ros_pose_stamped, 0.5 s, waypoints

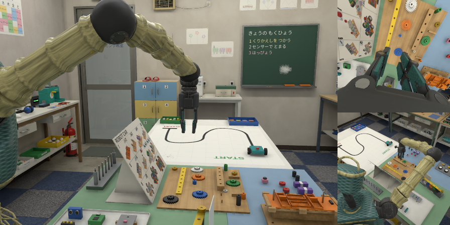R 760 -436 1022, 0 1 -100, 68 -73 -1, 30. Base. Camera -64 -1298 1309, 63 76 -18, 77 -64 -1
pose: {position: {x: 0.7599, y: -0.4364, z: 1.0219}, orientation: {x: -0.930, y: -0.368, z: 0.000, w: 0.004}}
gripper: {position: 0.0296}
base: {forward: 0.0000, left: 0.0000, turn_left: 0.000}

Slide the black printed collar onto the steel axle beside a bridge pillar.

pose: {position: {x: 0.7969, y: -0.6139, z: 0.9254}, orientation: {x: -0.930, y: -0.368, z: 0.000, w: -0.001}}
base: {forward: 0.0001, left: 0.0000, turn_left: 0.000}
